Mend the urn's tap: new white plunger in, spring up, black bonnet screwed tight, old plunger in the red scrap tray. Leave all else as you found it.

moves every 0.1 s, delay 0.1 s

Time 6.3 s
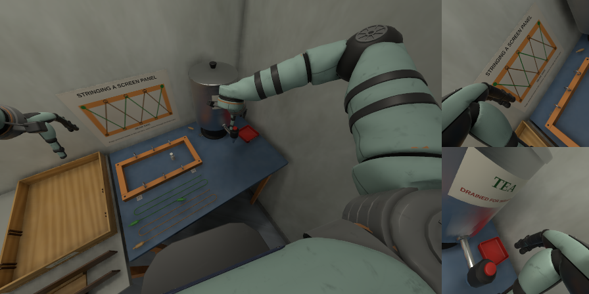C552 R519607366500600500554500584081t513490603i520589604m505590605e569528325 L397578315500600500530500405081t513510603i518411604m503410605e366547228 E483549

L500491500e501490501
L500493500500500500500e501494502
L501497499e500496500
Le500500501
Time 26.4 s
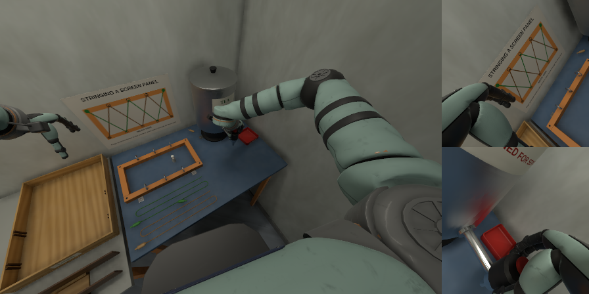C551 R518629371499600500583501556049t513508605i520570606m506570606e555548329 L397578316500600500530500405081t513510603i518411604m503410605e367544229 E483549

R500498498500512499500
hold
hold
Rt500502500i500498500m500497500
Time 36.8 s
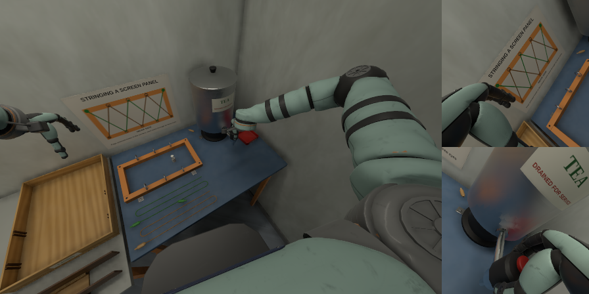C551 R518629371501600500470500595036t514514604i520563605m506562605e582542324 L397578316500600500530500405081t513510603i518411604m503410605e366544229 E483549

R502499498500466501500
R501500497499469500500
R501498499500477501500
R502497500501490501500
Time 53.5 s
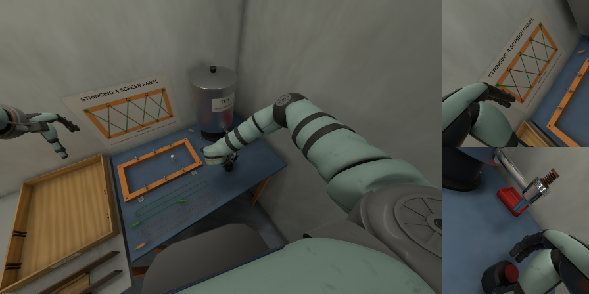C551 R512654347500600500576500565051t512507604i520571605m506571605e548560328 L397578316500600500530500405081t513510603i518411604m503410605e367545229 E483549

R502472503500495500500
R503467507500491500500
R504460511500486499500
R504457513500484499500
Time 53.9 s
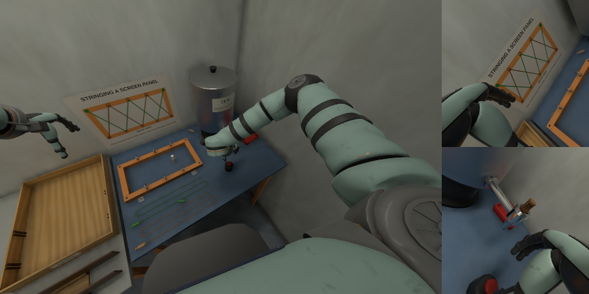C551 R513637351500600501566499576055t512505604i520573605m506573605e553545329 L397578316500600500530500405081t513510603i518411604m503410605e367545229 E483549

R505458513499484500500
R506462517500484500500e523475496
R507468522500484500500
R508477527500484500500
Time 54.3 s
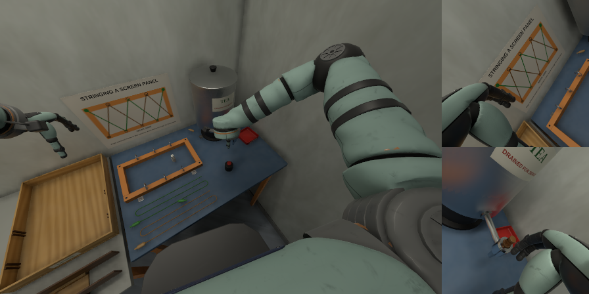C552 R515620358500600500545499590055t512505604i520573605m506573605e563531328 L397577316500600500530500405081t513510603i518411604m503410605e367544229 E483549

R509483530500485500500
R508491526500488500500
R506496520500492500500
R504498511501496500500
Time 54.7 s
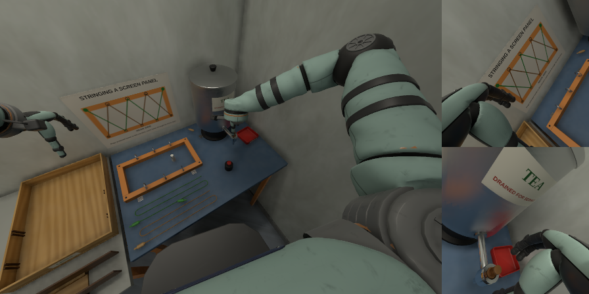C552 R518616370501600500527500596055t512505604i520573605m506573605e569530326 L397577316500600500530500405081t513510603i518411604m503410605e366544229 E483549

hold
R501499499500500501500
hold
hold
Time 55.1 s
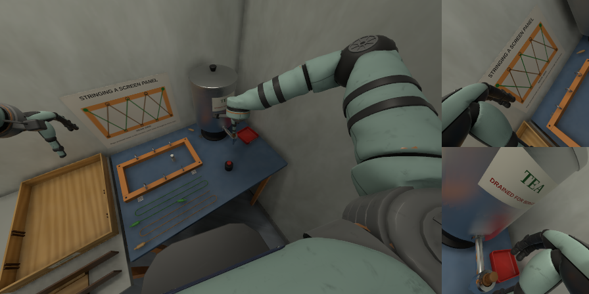C552 R518616371500600500526500597055t512505604i520573605m506573605e570530326 L397577315500600500530500405081t513510603i518411604m503410605e367544229 E483549

hold
hold
R500499499
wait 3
R500506498501500500500t500507500i500494500m500494500
R500513498502500499500t500512500i500488500m500489500
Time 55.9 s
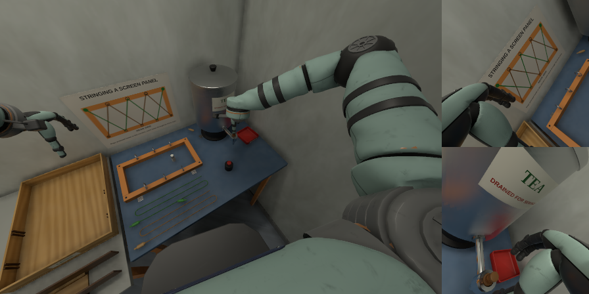C552 R518618371500600501526499597053t512506604i520572605m506572605e570531326 L397577316500600500530500405081t513510603i518411604m503410605e367544229 E483549

R500515499503500499500t500513500i500488500m500488500
R500516499503500500500t500503500i500499500m500499500
R501515498502500500500t501508499i500497500m500497499
R501514498502500499500t500502500i500497500m500497500
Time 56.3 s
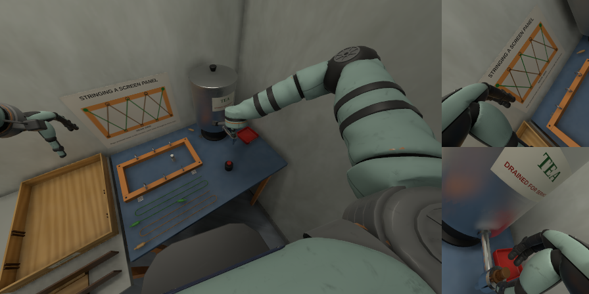C552 R518624371501600504526496596035t512516604i520563605m506563605e568535327 L397577315500600500530500405081t513510603i518411604m503410605e367544229 E483549

R501508498t500503500i500497500m500497500
Rt501509498i499494499m499494499
Rt500501500i500499500m500499500
Rt500507498i500496499m500496499
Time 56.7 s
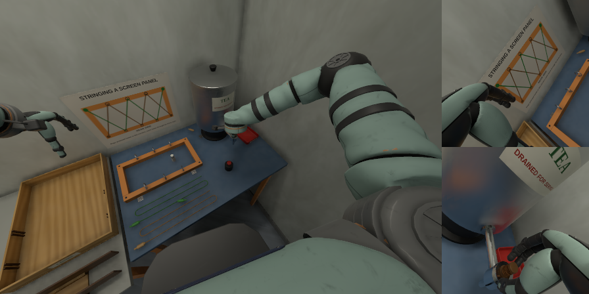C552 R518627370502600506526494596020t513524603i520557605m505557604e566537328 L397577315500600500530500405081t513510603i518411604m503410605e367544229 E483549

Rt499498501i500499501m500499501
Rt500501501i500497501m500496501
Ri500497501m500496501
Rt500503501i500494500m500495500
Rt500504500i500493499m500494499
Rt500505500i500493500m500494500
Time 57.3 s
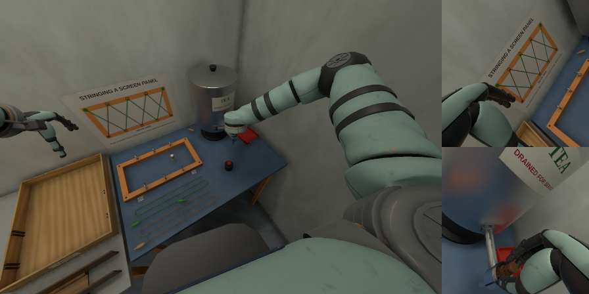C552 R518627370502600506526494596015t513525605i520553606m505552605e566537328 L397577315500600500530500405081t513510603i518411604m503410605e367544229 E483549

Rt500505500i500494500m500495500
Rt500501500i500499500m500500499
Rt500505498i499498498m500499498
Rt501509497i499496498m500497498
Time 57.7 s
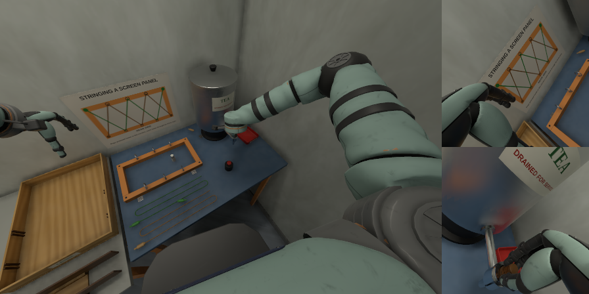C552 R518627370502600506526494596010t513527605i520549606m505549605e566537328 L397577315500600500530500405081t513510603i518411604m503410605e367544229 E483549

Rt501510497
Rt501506498i500497499m500497499
R501498500500499500500i499497499
hold
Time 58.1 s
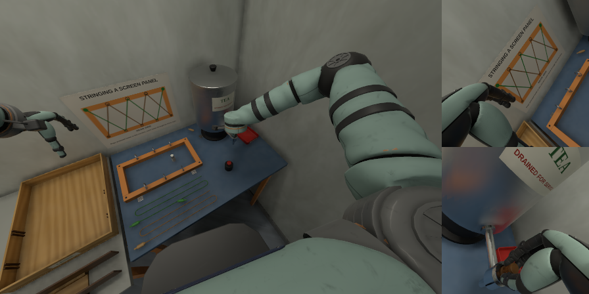C552 R518627370502600505526494596009t513528604i520549605m506550605e567537328 L397577315500600500530500405081t513510603i518411604m503410605e367544229 E483549

hold
hold
R500488499
R500477499
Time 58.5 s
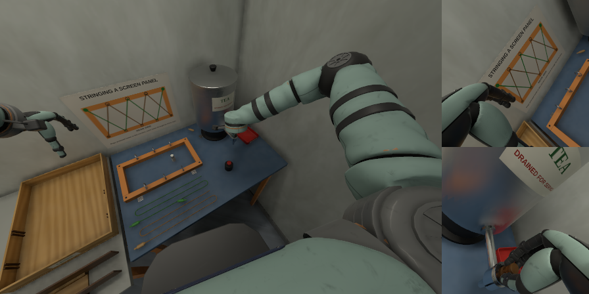C552 R518627370502600505525494597009t513528604i520549605m506549605e567536327 L397577315500600500530500405081t513510603i518411604m503410605e367544229 E483549

R501473499
R503474501
R508477507
R514483515
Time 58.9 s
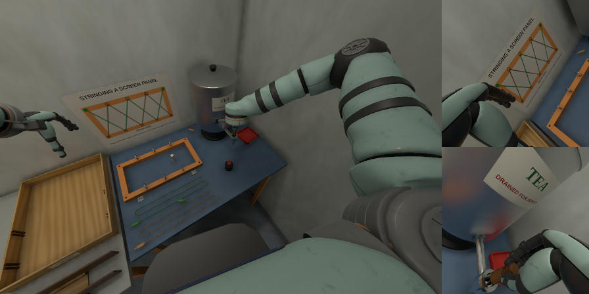C552 R519616371502600506525494597009t513528604i520549605m506549605e570529326 L397577315500600500530500405081t513510603i518411604m503410605e367544229 E483549

R522496525499501501500
R528509531
R529523531499500500500
R527532528499500500500t501507498i500496499
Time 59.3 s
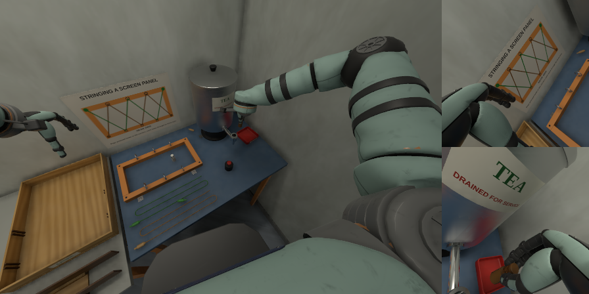C552 R528617383501600504526496596009t513528604i520549605m506549605e575534325 L397577316500600500530500405081t513510603i518411604m503410605e367544229 E483549

R524536526499500501500t501508498m499496499
R523536525i499495498
R523536525500500500500t501509497m499495498
R522534523499500500500i499495498
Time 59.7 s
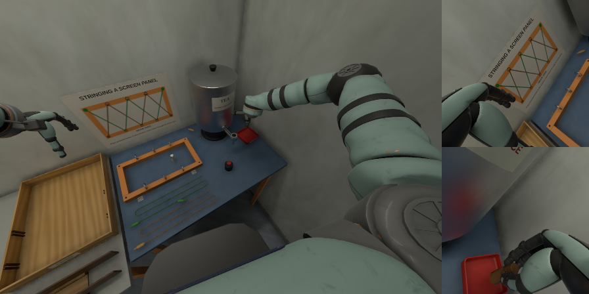C552 R538631394501600502526498597008t513528604i520549605m505549605e574544326 L397577315500600500530500405081t513510603i518411604m503410605e366544229 E483549

R518528518m500496498
R513520513
R507510506
R502502501
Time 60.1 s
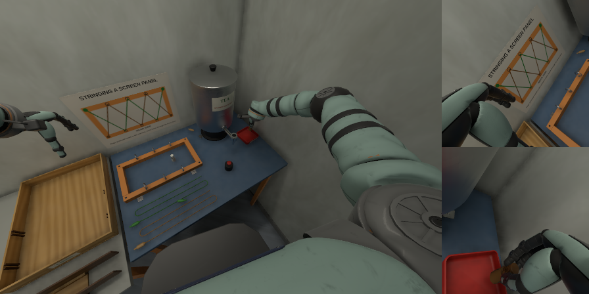C552 R546644402501600500526500597008t513528604i520548605m505549605e570557327 L397577315500600500530500405081t513510603i518411604m503410605e366544228 E483549

hold
hold
hold
hold
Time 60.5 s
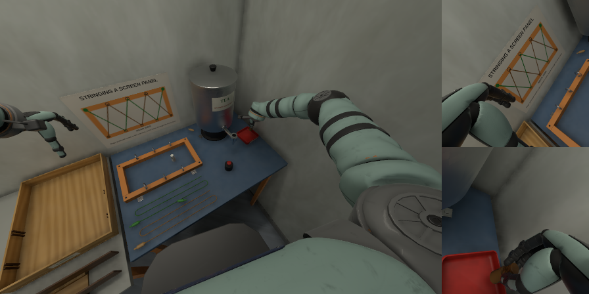C552 R546645403501600500526499597008t513528604i520548605m505549605e570558327 L397577315500600500530500405081t513510603i518411604m503410605e367544229 E483549

R500508499500500501500
R500516499
R501517499
R500516498
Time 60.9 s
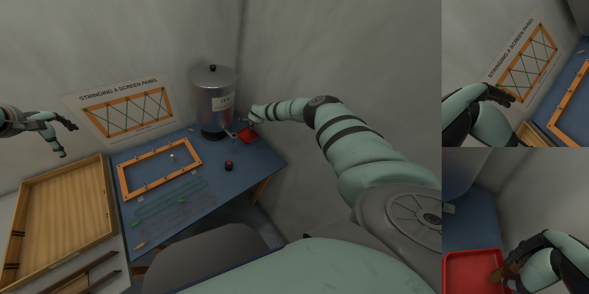C552 R546650403500600500526500597008t513528604i520548605m505549605e569561326 L397577315500600500530500405081t513510603i518411604m503410605e367544229 E483549

R500511498
R500506499
hold
hold
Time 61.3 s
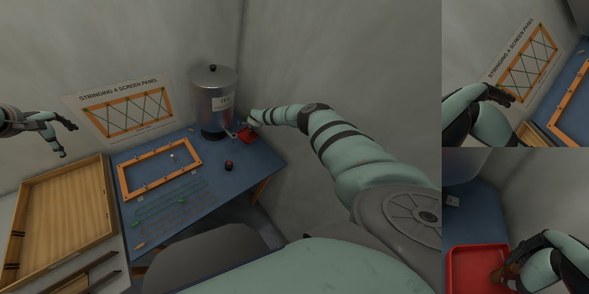C552 R546655403500600500526500597008t513528604i520548605m505549605e566567326 L397577315500600500530500405081t513510603i518411604m503410605e367544229 E483549

hold
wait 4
R501498498t500504499i499497499m500498499
R501498498500499500500t499500500i500499500m500499500
Rt500499500i500501500m500501500
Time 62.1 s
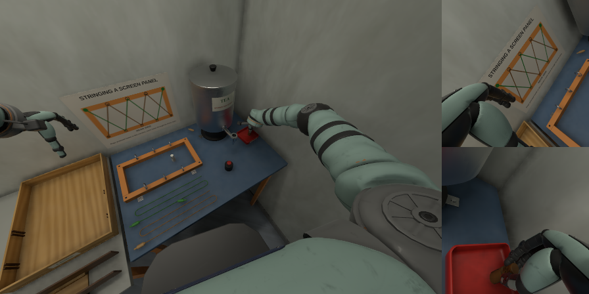C552 R546654403500600500525500597009t513527604i520549605m505549605e566567326 L397577315500600500530500405081t513510603i518411604m503410605e367544229 E483549

R500496498500500500500t500499500i500502500m500502500
R500488498t500498500i500503500m500503500
R500479497t500498500i500503500m500503500
R499476493t500492500i500510500m500509500
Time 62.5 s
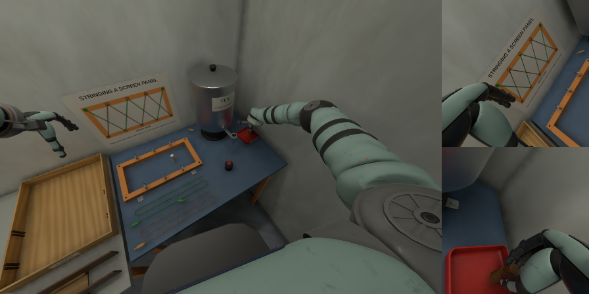C552 R546650403500600501525499597014t512525604i520551605m505552605e569562326 L397577315500600500530500405081t513510603i518411604m503410605e367544228 E483549

R497476487500498500500t500487500i500515500m500514500
R494475476500495500500t500482500i500518500m500518500
R491475466499492500500i500514500m500514500
R489475460499491500500
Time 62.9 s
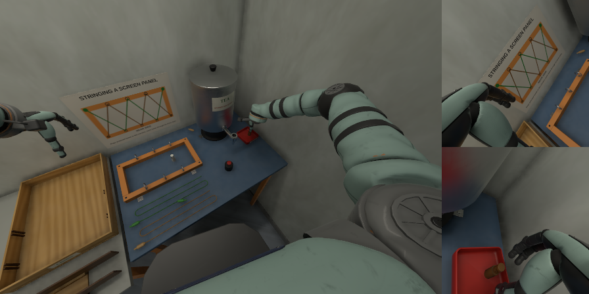C552 R543640393500600501518499598048t512509605i520570605m505570605e577549325 L397577315500600500530500405081t513510603i518411604m503410605e367544228 E483549

R488475458499491500500
R487476457499491500500
R487476457499491500500
R487476458499491500500
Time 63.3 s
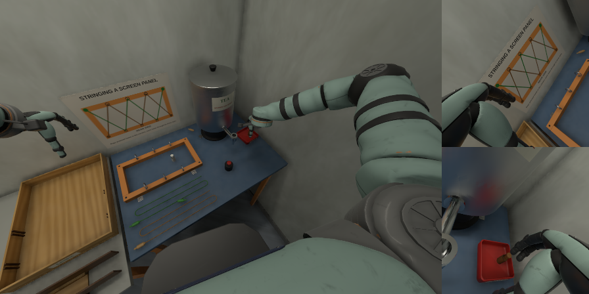C552 R538630377500600502506498600055t512506604i520573605m505573605e584541323 L397577315500600500530500405081t513510603i518411604m503410605e366544229 E483549

R487476458499491500500
R488476459499491500500
R489477461499491500500
R491482469499493500500
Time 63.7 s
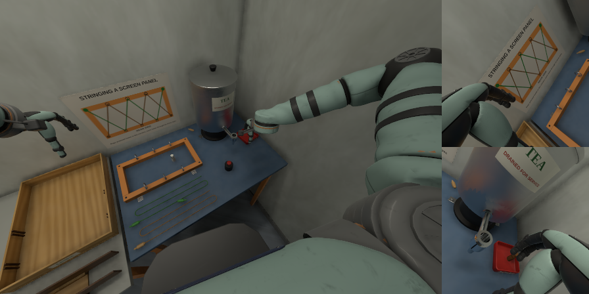C552 R531619357500600502491498600055t512505604i520573605m505573605e592531317 L397577316500600500530500405081t513510603i518411604m503410605e366544229 E483549

R493487478499495500500
R497493488
R500497496499499500500
R500499499
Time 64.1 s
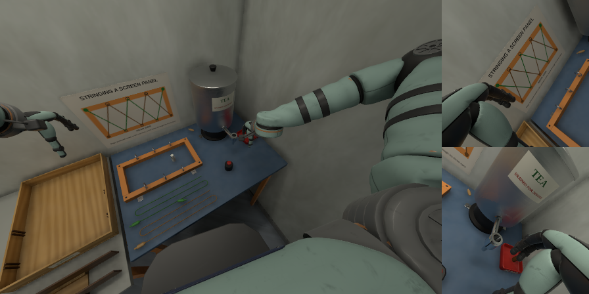C551 R529615352500600501486499599055t512505604i520573605m505573605e593529316 L397577316500600500530500405081t513510603i518411604m503410605e367544229 E483549

R500499499
hold
hold
B500500503
B500500513
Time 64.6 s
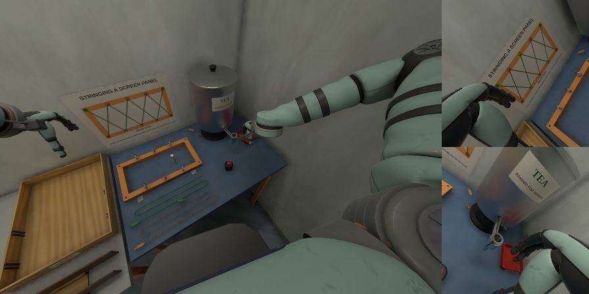C552 R529616352500600501486499599055t512505604i520573605m505573605e593529316 L397577316500600500530500405081t513510603i518411604m503410605e366544229 E483549

B501500527
B501499541
B501499552
B502500561
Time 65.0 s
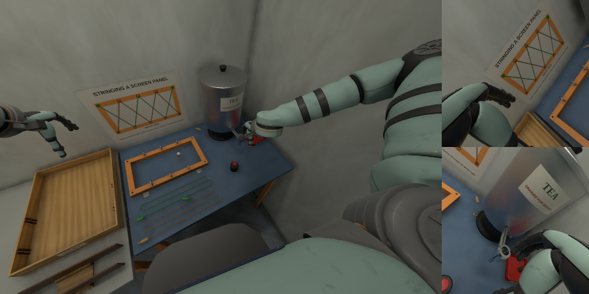C552 R529616352500600501486499599055t512505604i520573605m505573605e593529316 L397577316500600500530500405081t513510603i518411604m503410605e366544229 E483549

B502500567
B502499570
B502499571
B502499569
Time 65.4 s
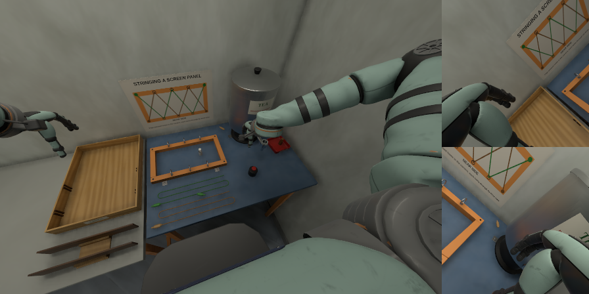C552 R529616352500600501486500599055t512505604i520573605m505573605e593529316 L397577316500600500530500405081t513510603i518411604m503410605e367544229 E483549

B501499563
B501500553
B501500543
B501500530
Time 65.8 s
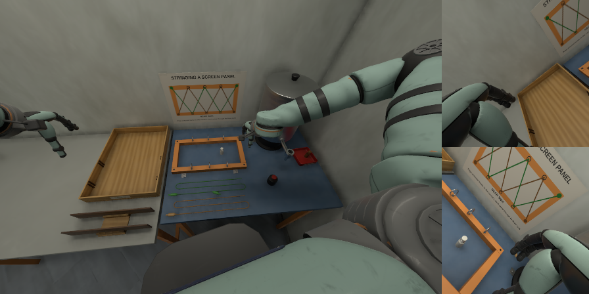C552 R529616352500600501486500599055t512505604i520573605m505573605e593528316 L397577316500600500530500405081t513510603i518411604m503410605e366544229 E483549

B501500516
hold
hold
hold
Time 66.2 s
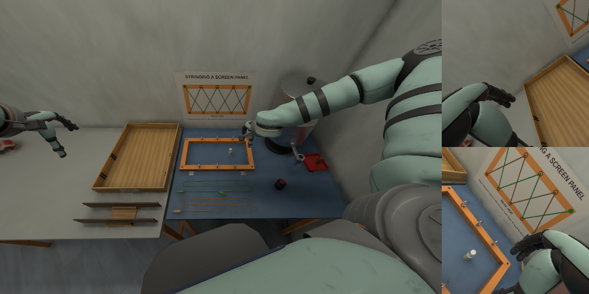C552 R529616352500600501486499599055t512505604i520573605m505573605e593528316 L397577316500600500530500405081t513510603i518411604m503410605e367544229 E483549

hold
hold
hold
R492502509500505500500
